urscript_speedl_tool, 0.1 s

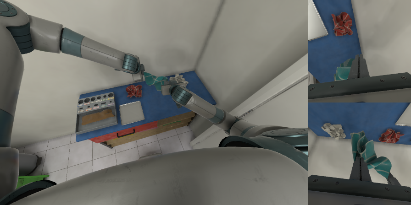R 80 552 496, -18 56 81, -98 -1 -20, 2. L -81 527 559, 13 79 60, -18 -58 80, 2. Base. Head -12 58. Camera 1610, 0 85 53, 100 0 0

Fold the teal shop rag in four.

speedl(in_tool([0.035, -0.007, 0.009, 0.00, -0.03, -0.01]), a=5) # right
rq_move(234) # right
speedl(in_tool([0.024, 0.031, -0.041, -0.30, 0.15, 0.45]), a=5) # left
rq_move(255) # left
set_base([0.000, 0.000, 0.00])
set_head([0.00, 0.00])
